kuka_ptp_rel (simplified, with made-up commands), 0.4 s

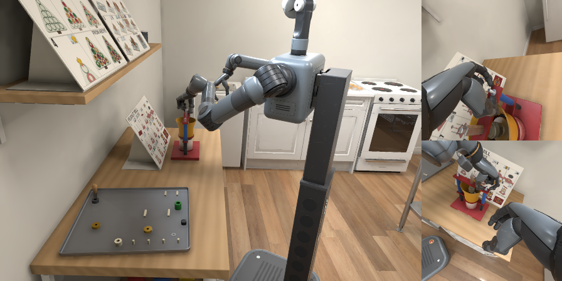R joints 24 72 -20 116 88 -73 13, 514 -256 273, -32 13 -94, 83 51 -21, 40, tips 17 18 124, 26 75 125, 6 75 124, -15 75 121. L joints 49 13 -51 83 18 -74 50, 640 -71 206, 3 -1 -100, -97 24 -3, 13, tips 17 -25 108, 26 -64 109, 6 -45 67, -13 -42 59. Torso joints 839. Base. Camera -257 1271 739, 44 -81 -40, -87 -49 3

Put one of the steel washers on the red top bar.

R: PTP_REL {A1 -0.06, A2 0.05, A3 0.05, A4 0.08, A5 0.01, A6 0.03, A7 0.02}
R: GRIP(39.9)
L: PTP_REL {A1 0.43, A2 0.05, A3 0.49, A4 0.61, A5 0.36, A6 -0.95, A7 -0.23}
L: GRIP(17.0)
L: SET_index({index_x -0.4, index_y 1.7, index_z 0.1})
L: SET_middle({middle_x 0.0, middle_y -0.2, middle_z 4.2})
L: SET_ring({ring_x 0.3, ring_y 0.7, ring_z 3.7})
